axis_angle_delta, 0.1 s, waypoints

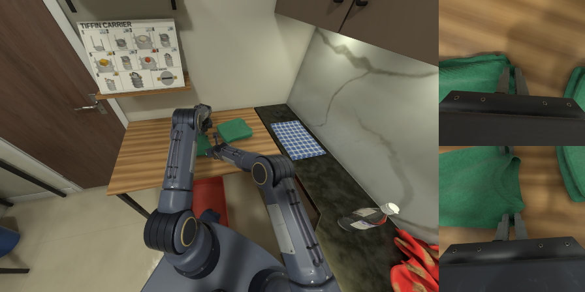R 520 357 19, 39 55 -73, 78 -63 -6, 10. L 627 492 19, 11 22 -97, 78 -62 -5, 9. Base. Head 29 49. Camera 41 39 719, 58 32 -75, 48 -88 0

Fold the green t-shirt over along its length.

right position: -0.5 0.2 -0.3; rotation: -0.67 -0.03 -0.74 0.6; gripper: 0.4
left position: -0.5 0.3 -0.3; rotation: -0.58 0.55 -0.60 0.2; gripper: 0.3
base: 0.0 -0.1 0.0
head: 0.1 0.0
